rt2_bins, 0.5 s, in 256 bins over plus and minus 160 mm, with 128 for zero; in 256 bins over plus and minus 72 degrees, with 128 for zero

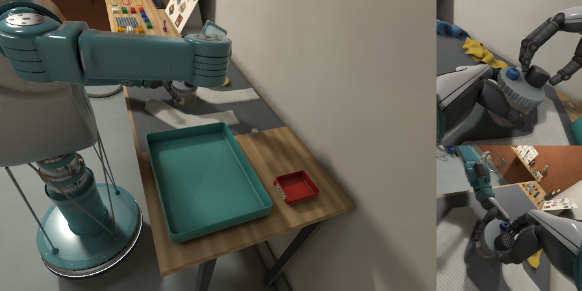R 503 -67 121, 1 -1 -100, 7 100 -1, 49, tips 15 15 124, 21 79 125, 4 79 125. L 496 -40 43, 39 -84 -37, -91 -42 0, 85, tips 15 5 125, 21 -95 125, 5 -96 125. Base. Camera 50 -762 600, 49 52 -70, 80 -59 11

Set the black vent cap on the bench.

0 128 128 127 128 128 71 124 128 128 128 128 128 128 128 128 128 128 128 128 128 128 128 67 128 128 128 128 128 128 128 128 128 128 128 128
